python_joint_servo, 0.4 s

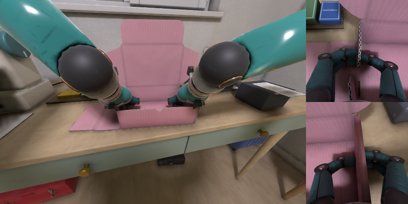R joints 88 51 -93 116 -156 72 11, 529 -113 775, 66 2 -75, 6 -100 3, 9, tips 0 -10 125, 12 16 128, -12 16 128. L joints 112 41 -122 118 -153 69 45, 517 109 778, 69 3 -72, 6 -100 2, 0, tips 0 9 128, 12 -6 131, -12 -6 131. Torso joints 431. Base. Head 0 31. Camera 191 0 989, 85 0 -52, 0 -100 0
right.servo_j([1.543, 0.895, -1.632, 2.027, -2.714, 1.262, 0.193])
right.gripper.move(0.009)
right.move_thumb(0.000, -0.010, 0.125)
right.move_index(0.012, 0.016, 0.128)
right.move_middle(-0.012, 0.016, 0.128)
left.servo_j([1.952, 0.716, -2.137, 2.053, -2.668, 1.206, 0.782])
left.gripper.move(0.000)
left.move_thumb(0.000, 0.009, 0.128)
left.move_index(0.012, -0.006, 0.131)
left.move_middle(-0.012, -0.006, 0.131)
torso.move(0.431)
base.move(0.000, 0.000, 0.000)
head.move(0.002, 0.548)

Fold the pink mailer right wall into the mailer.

right.servo_j([1.516, 0.885, -1.646, 2.012, -2.778, 1.243, 0.214])
right.gripper.move(0.010)
right.move_thumb(0.000, -0.013, 0.127)
right.move_index(0.012, 0.013, 0.128)
right.move_middle(-0.012, 0.014, 0.128)
left.servo_j([1.951, 0.711, -2.136, 2.050, -2.670, 1.209, 0.785])
left.gripper.move(0.001)
left.move_thumb(0.000, -0.006, 0.118)
left.move_index(0.012, 0.010, 0.119)
left.move_middle(-0.012, 0.006, 0.124)
torso.move(0.430)
